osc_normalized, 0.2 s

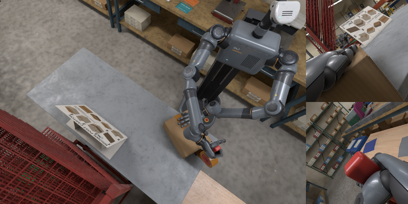R 678 100 280, -47 87 -16, 87 43 -24, 26, tips 16 -9 123, 24 34 75, 6 34 76, -12 32 75. L 505 -137 50, 33 -28 -90, -69 59 -43, 28, tips 58 -103 74, 33 -143 96, 6 -153 101, -22 -144 95. Base. Camera 1035 -257 1299, -40 -12 -91, -42 90 7

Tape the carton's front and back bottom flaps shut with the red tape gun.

[-0.019, -0.021, 0.051, -0.016, 0.012, 0.024, 0.49, 0.000, 0.000, 0.000, 0.000, 0.000, 0.000, 0.000, 0.000, 0.000, 0.000, 0.000, 0.000, 0.000, 0.000, 0.000, 0.000, 0.000, 0.000, 0.73, 0.011, 0.010, -0.001, 0.001, -0.011, -0.006, 0.000, 0.000, 0.000, 0.000, 0.000, 0.000, 0.000, 0.000, 0.000]
